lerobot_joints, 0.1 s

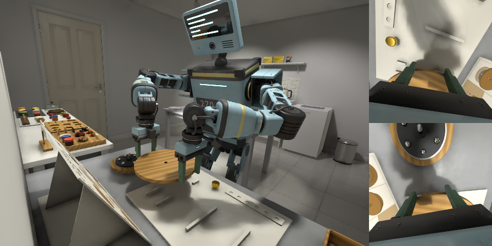R joints 115 10 -113 72 -78 71 148, 551 -44 916, 0 0 -100, -100 -2 0, 70. L joints 91 34 -74 84 74 -94 -42, 550 204 919, 0 0 -100, 100 -1 0, 70. Torso joints 462. Base. Camera 975 538 1237, -73 -64 -25, -67 74 5
{"right_j1.pos": 114.8, "right_j2.pos": 9.9, "right_j3.pos": -113.0, "right_j4.pos": 72.5, "right_j5.pos": -78.1, "right_j6.pos": 70.8, "right_j7.pos": 148.2, "right_grip.pos": 64, "left_j1.pos": 90.8, "left_j2.pos": 33.6, "left_j3.pos": -73.6, "left_j4.pos": 84.5, "left_j5.pos": 74.2, "left_j6.pos": -94.1, "left_j7.pos": -42.3, "left_grip.pos": 63, "t1.pos": 461.7, "forward.pos": 0.0, "left.pos": 0.0, "turn_left.pos": 0.0}

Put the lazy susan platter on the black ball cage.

{"right_j1.pos": 114.8, "right_j2.pos": 9.8, "right_j3.pos": -112.3, "right_j4.pos": 72.7, "right_j5.pos": -77.7, "right_j6.pos": 69.7, "right_j7.pos": 149.6, "right_grip.pos": 64, "left_j1.pos": 90.6, "left_j2.pos": 33.2, "left_j3.pos": -73.0, "left_j4.pos": 85.0, "left_j5.pos": 75.0, "left_j6.pos": -93.3, "left_j7.pos": -41.4, "left_grip.pos": 63, "t1.pos": 461.9, "forward.pos": 0.8, "left.pos": -22.1, "turn_left.pos": -1.1}
